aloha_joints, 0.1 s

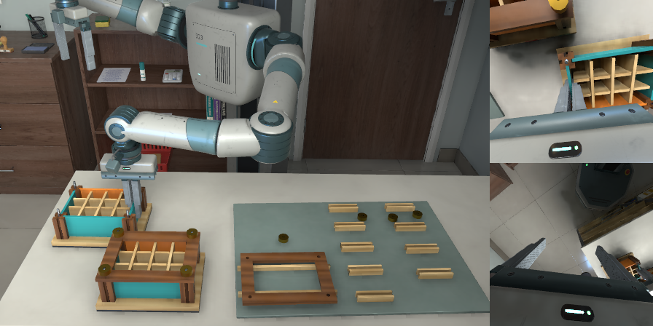R joints 119 54 -88 121 -62 102 -109, 452 -272 310, 0 0 -100, 0 100 0, 128. L joints 81 35 -82 97 -97 93 99, 632 178 50, 0 -1 -100, 62 -78 1, 5. Torso joints 594. Base. Camera 1204 1005 801, -66 -53 -52, -63 77 1
[1.413, 0.611, -1.437, 1.685, -1.692, 1.617, 1.732, 0.04, 2.070, 0.947, -1.533, 2.117, -1.083, 1.787, -1.910, 1.00, 0.594, 0.000, 0.000, 0.000]

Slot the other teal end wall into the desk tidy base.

[1.412, 0.612, -1.437, 1.684, -1.691, 1.616, 1.731, 0.00, 2.071, 0.946, -1.533, 2.117, -1.083, 1.787, -1.910, 1.00, 0.594, 0.000, 0.000, 0.000]
